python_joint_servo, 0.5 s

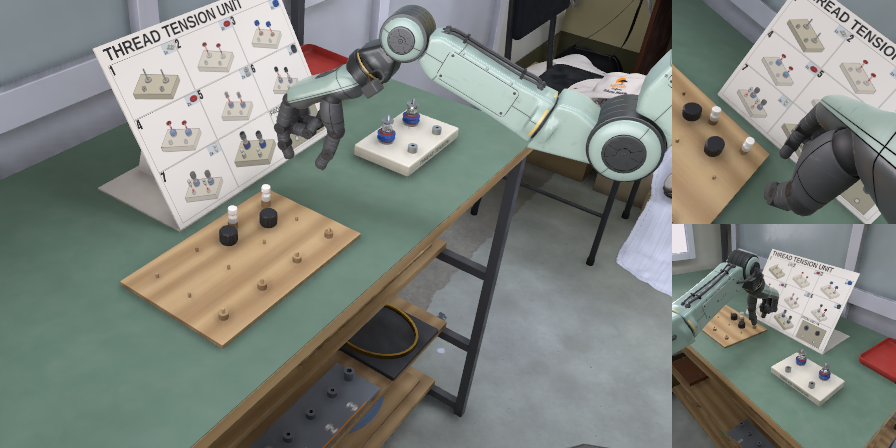R joints -17 19 92 5 -70 2, 678 228 91, 3 11 -99, 95 30 6, 21, tips 19 28 149, 20 84 150, 8 52 89, -13 49 79. Torso joints 761. Camera 4 1029 721, 48 -64 -59, -77 -63 6
arm.servo_j([-0.298, 0.334, 1.601, 0.086, -1.226, 0.027])
arm.gripper.move(0.021)
arm.move_thumb(0.019, 0.028, 0.149)
arm.move_index(0.020, 0.084, 0.150)
arm.move_middle(0.008, 0.052, 0.089)
arm.move_ring(-0.013, 0.049, 0.079)
torso.move(0.761)

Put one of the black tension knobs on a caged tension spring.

arm.servo_j([-0.425, 0.441, 1.392, 0.048, -1.183, -0.078])
arm.move_thumb(0.020, 0.028, 0.149)
arm.move_middle(0.007, 0.052, 0.090)
